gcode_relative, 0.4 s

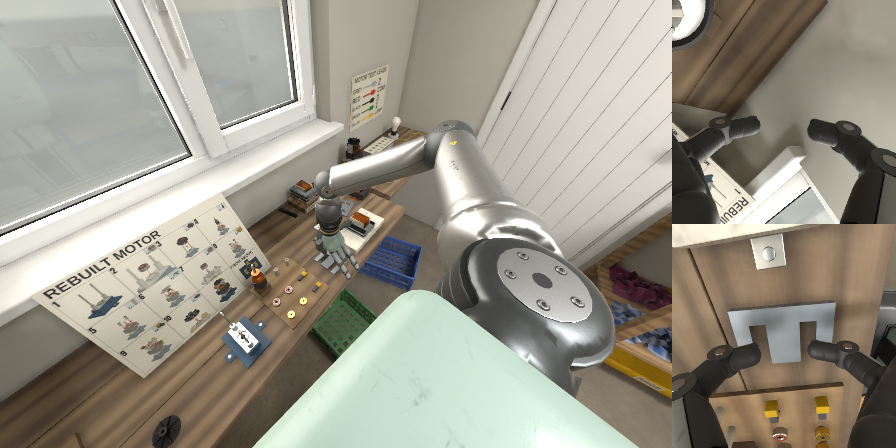R 474 -354 27, 1 -1 -100, -99 -12 -1, 38, tips 0 -28 129, 23 102 129, 0 27 130, -23 102 129. L 495 424 258, 59 26 -77, 43 70 57, 39, tips 0 29 129, 23 -102 130, 0 -27 131, -23 -103 129. Base. Head -42 46. Camera 114 -54 682, 51 -47 -72, -67 -74 0

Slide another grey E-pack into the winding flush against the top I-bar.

T1 G91 G1 X0.2 Y-0.7 Z-17.0 A0.0 B-1.3 C0.6 S37.7
